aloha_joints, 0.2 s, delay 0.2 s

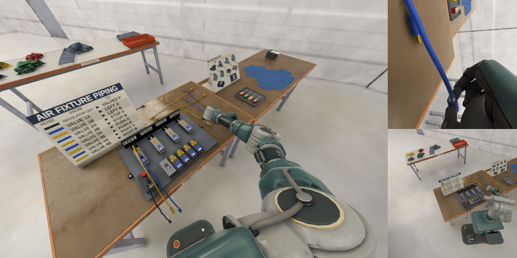R joints 47 39 -59 56 9 -96 62, 532 -487 914, -53 -42 -73, 54 -84 9, 2, tips 17 34 107, 18 59 108, 6 44 67, -10 40 60, -19 36 57. Torso joints 845. Base. Head -23 50. Camera 125 -35 1561, 58 -24 -77, -39 -92 0
[0.815, 0.681, -1.032, 0.979, 0.149, -1.678, 1.086, 0.02, 0.017, 0.034, 0.107, 0.018, 0.059, 0.108, 0.006, 0.044, 0.067, -0.010, 0.040, 0.060, -0.019, 0.036, 0.057, 0.845, 0.000, 0.000, 0.000, -0.398, 0.880]

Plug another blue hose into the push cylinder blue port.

[0.804, 0.753, -1.048, 1.210, -0.010, -1.815, 1.258, 0.00, 0.021, 0.058, 0.091, 0.023, 0.037, 0.092, 0.006, 0.044, 0.067, -0.010, 0.040, 0.061, -0.019, 0.036, 0.057, 0.845, 0.000, 0.000, 0.000, -0.397, 0.878]
